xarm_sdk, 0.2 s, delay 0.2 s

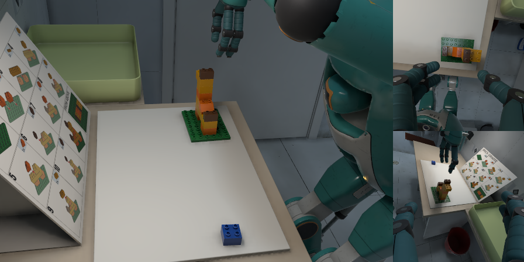R 291 -392 302, 56 73 -38, 81 -40 42, 126, tips 0 -75 146, 12 74 147, -12 74 147. L 399 -142 225, 14 -1 -99, -3 -100 0, 59, tips 0 39 145, 12 -37 147, -12 -36 147. Base. Camera 695 657 586, -25 -78 -58, -96 26 6
right.set_servo_cartesian([290.9, -392.4, 302.3, 132.2, -55.1, 105.6])
right.set_gripper_position(850)
right.move_thumb(0.0, -74.9, 145.6)
right.move_index(11.5, 73.6, 146.7)
right.move_middle(-11.5, 73.6, 146.7)
left.set_servo_cartesian([399.5, -142.2, 225.2, 179.8, -7.9, -1.6])
left.set_gripper_position(395)
left.move_thumb(0.0, 38.9, 145.4)
left.move_index(11.5, -37.1, 146.8)
left.move_middle(-11.5, -36.3, 146.6)
base.move(0.0, 0.0, 0.0)

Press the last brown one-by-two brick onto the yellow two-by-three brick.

right.set_servo_cartesian([290.8, -392.4, 302.5, 132.2, -55.1, 105.6])
left.set_servo_cartesian([370.6, -92.7, 256.4, 179.8, -18.7, -1.6])
left.set_gripper_position(420)
left.move_thumb(0.0, 40.4, 145.4)
left.move_index(11.5, -39.1, 146.7)
left.move_middle(-11.5, -39.0, 146.6)
